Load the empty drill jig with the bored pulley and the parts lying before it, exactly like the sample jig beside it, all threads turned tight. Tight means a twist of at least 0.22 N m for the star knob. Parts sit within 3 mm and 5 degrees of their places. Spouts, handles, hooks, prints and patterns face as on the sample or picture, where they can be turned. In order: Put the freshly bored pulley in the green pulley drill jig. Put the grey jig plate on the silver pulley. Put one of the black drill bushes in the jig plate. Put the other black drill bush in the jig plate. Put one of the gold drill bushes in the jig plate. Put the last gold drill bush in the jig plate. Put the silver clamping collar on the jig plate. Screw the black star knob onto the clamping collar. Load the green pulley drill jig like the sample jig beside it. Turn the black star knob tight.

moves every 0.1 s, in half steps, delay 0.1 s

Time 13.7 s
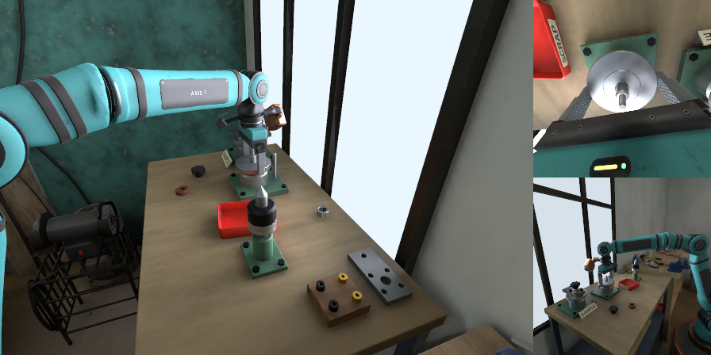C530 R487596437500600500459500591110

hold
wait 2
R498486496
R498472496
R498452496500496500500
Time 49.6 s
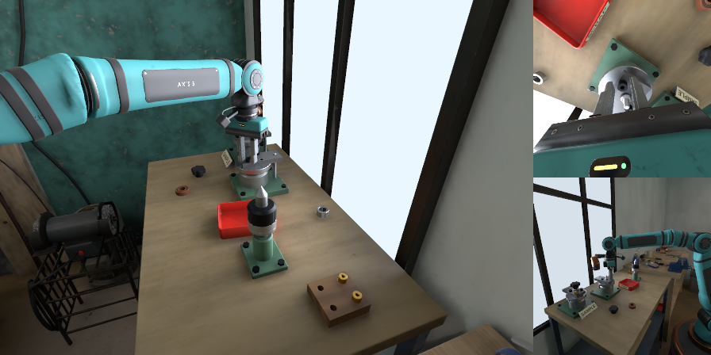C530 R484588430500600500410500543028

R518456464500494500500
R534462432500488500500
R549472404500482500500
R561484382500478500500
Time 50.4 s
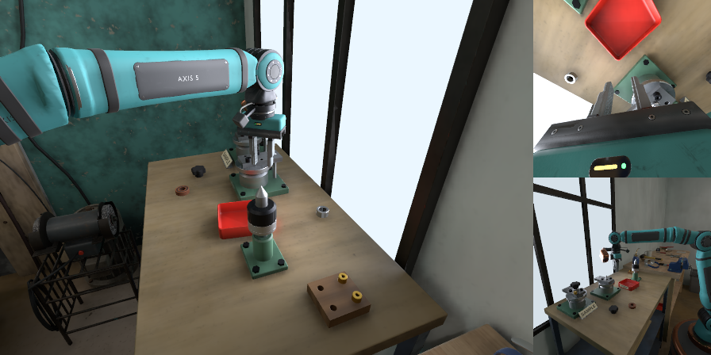C530 R498582406500600501404499528032

R569510367500476498500
R569512367498476498500
R569514367498476500500
R569516367498476500500
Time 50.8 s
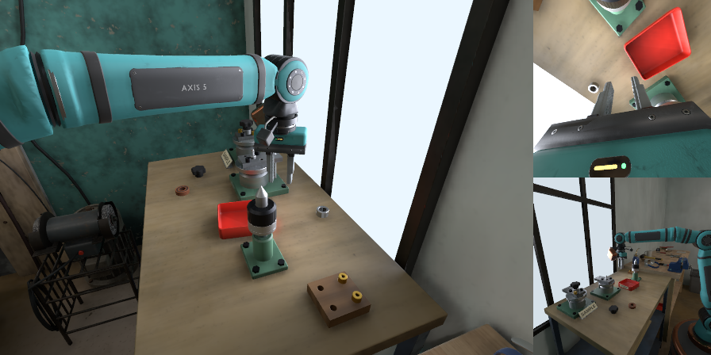C530 R509584386500600501401500516032

R568516369500476500500
R568518369500476498500
R568520369500476498500
R568526369498474498500
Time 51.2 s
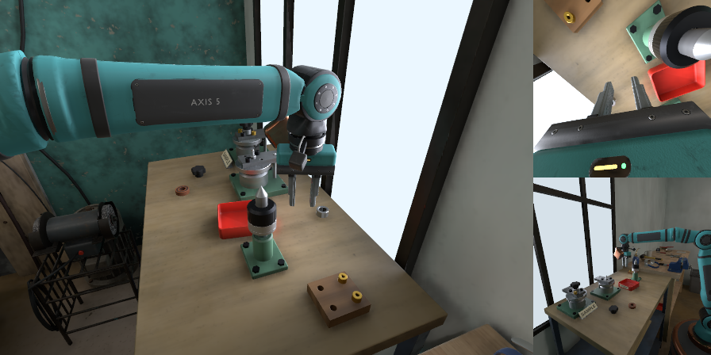C530 R519587367500600501400500503032

R568530371498476498500
R563538382498476500500
R555542397500480500500
R538544425500484500500
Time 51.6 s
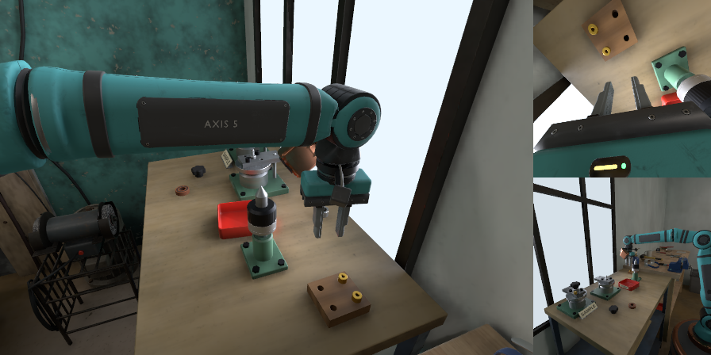C530 R530592348500600501401500490032

R521540453
R509526477
hold
R500502496
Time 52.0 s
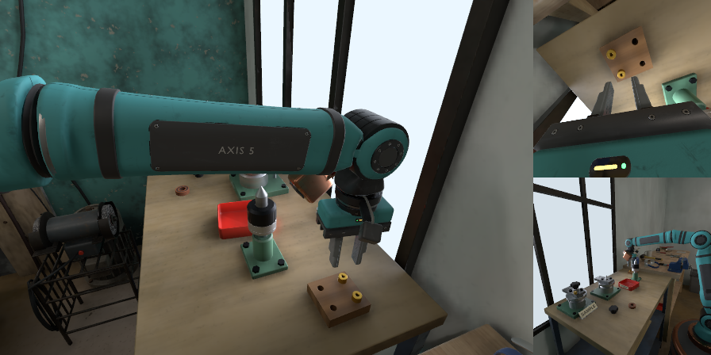C530 R534598340500600501401500484032

hold
hold
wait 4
R498510500
R498522500
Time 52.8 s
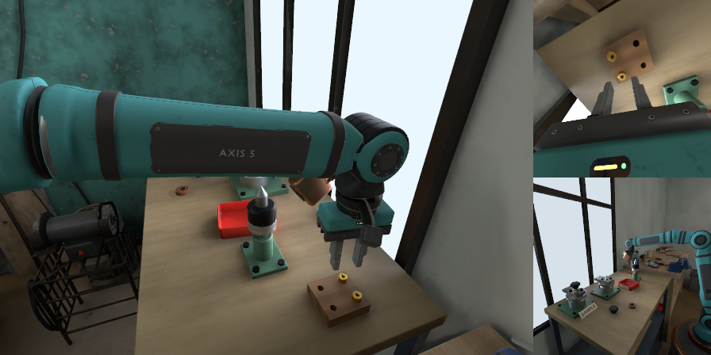C530 R534598340500600500401500484032

R498538502
R498548500
R498548500
R498540500
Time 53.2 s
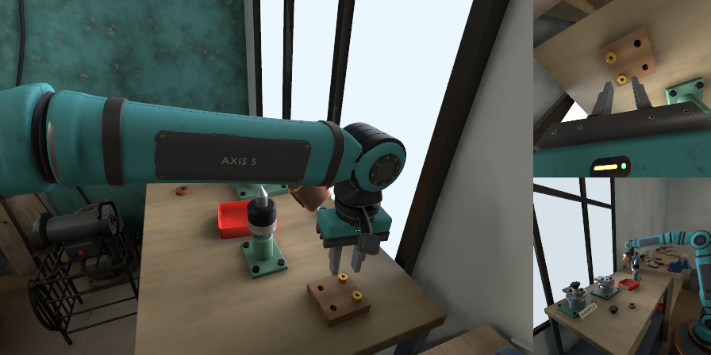C530 R534604341500600500401500484032

R498526498
hold
hold
hold
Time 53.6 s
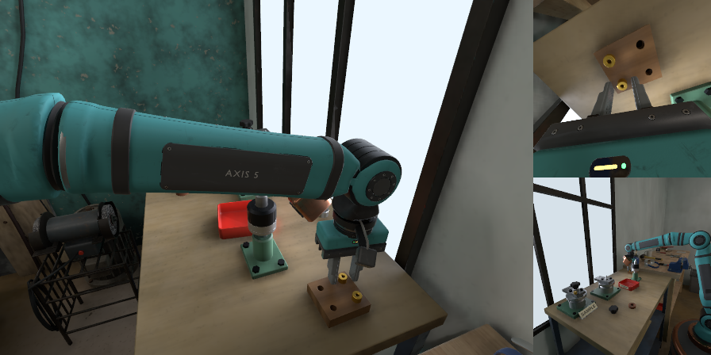C530 R534609341500600500401500484032

R498498498500498500468
hold
hold
hold
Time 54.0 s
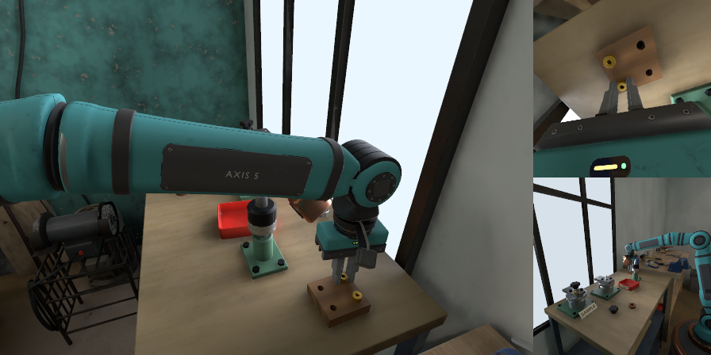C530 R534609341500600500401500484015

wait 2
R498486498
R498474498
R498456500
R498440502500498498500
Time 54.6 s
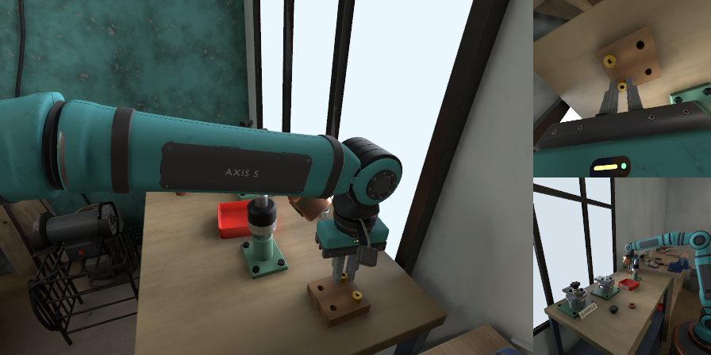C530 R534606341500600500401500483015

R493420511500490498500
R487404524500482500500
R474398551500472500500
R463406579500468500500
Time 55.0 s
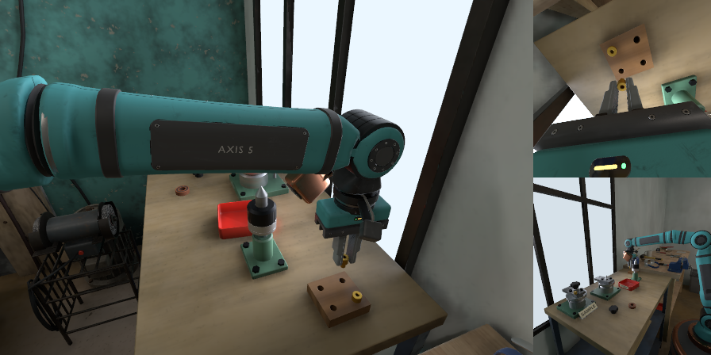C530 R533594344500600500403500476015

R454424604500464500500
R445442619500464500500
R442460627500464500500
R441472632500464500500
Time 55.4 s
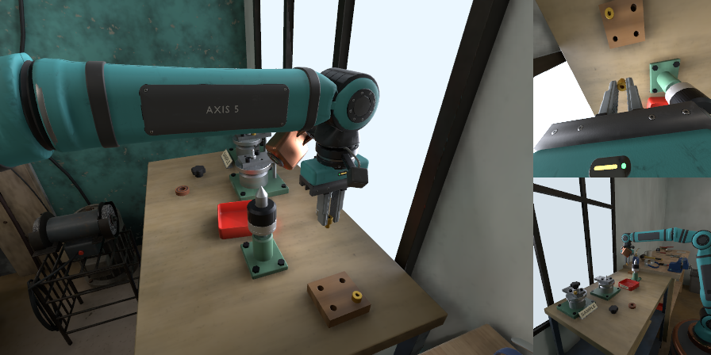C530 R525584361500600500409500459015

R439478634500464500500
R439482634502462502500
R439482634502462502500
R439484634502462502500
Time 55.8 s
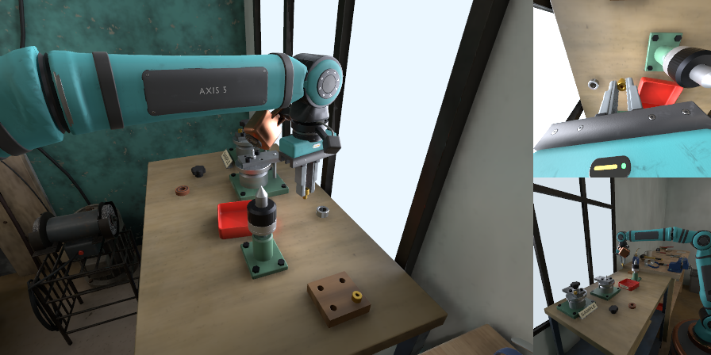C530 R517581381500600500419500442015

R439482636502464500500
R437482636500464500500
R439482636500464500500
R439484636500464500500
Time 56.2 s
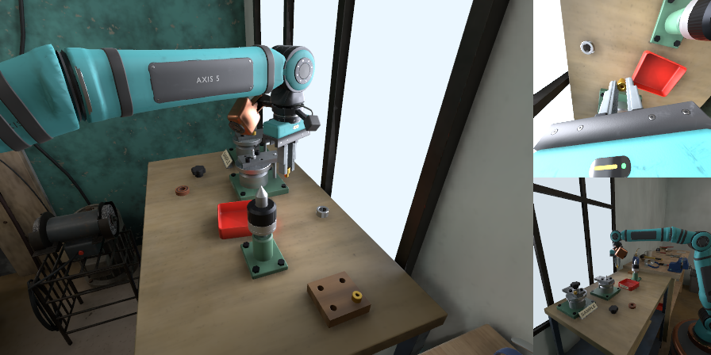C530 R508579402500600499432500427015

R439486634502464500500
R439488632502464500500
R442494625502464502500
R447502613502468502500
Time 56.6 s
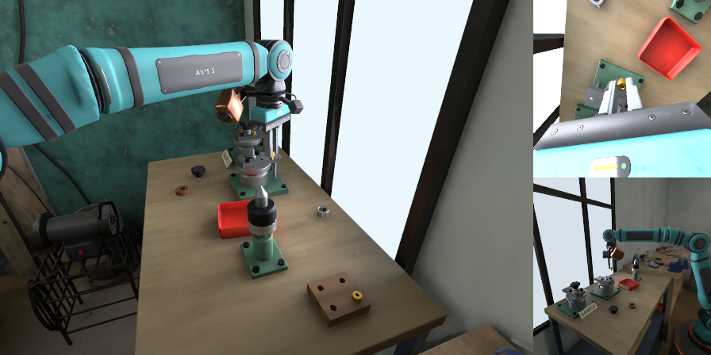C530 R499577423500600500447500415015

R461514585500476502500
R474518553500484500500
R487516526
hold
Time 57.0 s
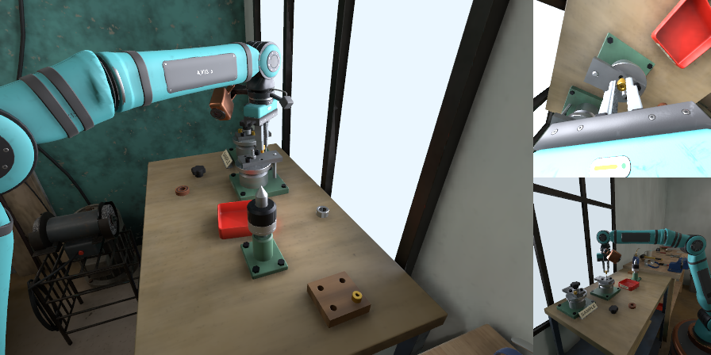C530 R494580434500600500456499410015

hold
hold
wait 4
R496504498
R496514496
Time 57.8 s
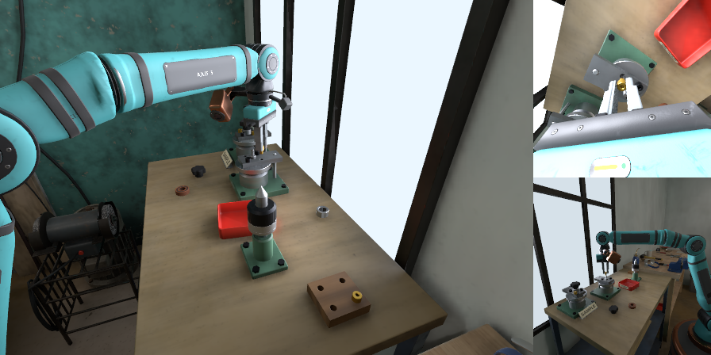C530 R494581434500600500457500410015

R496522496
R498526496
R498522498502500500500
R498518498
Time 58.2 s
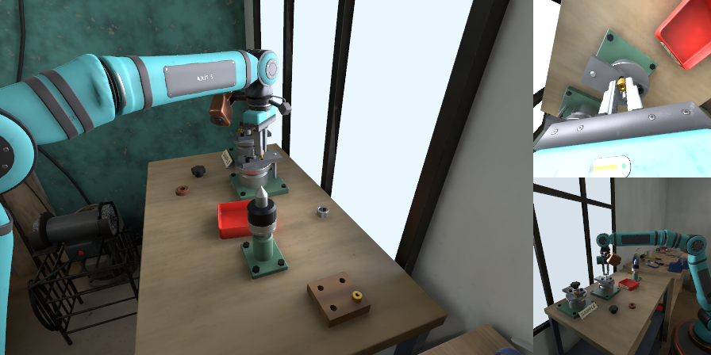C530 R494584434500600500457500410015

R498510498
hold
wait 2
R498506498
R498514498
